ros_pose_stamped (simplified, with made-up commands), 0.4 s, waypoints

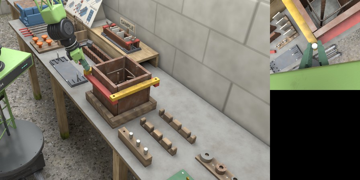R 640 54 200, 37 24 -90, 56 -83 0, 16. Base. Camera 1168 -974 950, -21 77 -61, 95 30 5
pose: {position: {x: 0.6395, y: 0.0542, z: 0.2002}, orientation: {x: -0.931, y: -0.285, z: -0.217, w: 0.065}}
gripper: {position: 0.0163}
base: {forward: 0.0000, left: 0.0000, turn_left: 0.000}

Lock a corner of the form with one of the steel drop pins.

pose: {position: {x: 0.6388, y: 0.0538, z: 0.1955}, orientation: {x: -0.931, y: -0.285, z: -0.217, w: 0.065}}
gripper: {position: 0.0265}
base: {forward: 0.0001, left: 0.0000, turn_left: 0.000}
